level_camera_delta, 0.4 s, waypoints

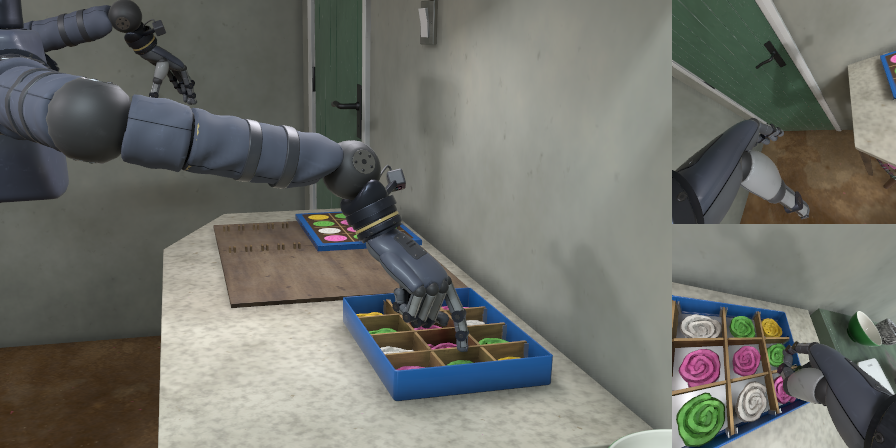R 95 378 944, -11 99 6, 87 12 -48, 0, tips 33 78 94, 29 110 121, 5 40 64, -10 37 59, -22 37 55. L -390 171 1908, 0 100 0, -68 0 -73, 96, tips 15 12 123, 21 -106 124, 4 -106 125, -13 -107 122, -28 -104 102. Base. Camera 436, 0 24 97, 100 0 0

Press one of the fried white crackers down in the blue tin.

R464489521500499500500t500500500i500499500m500500501r500500500l500500501 L500500500
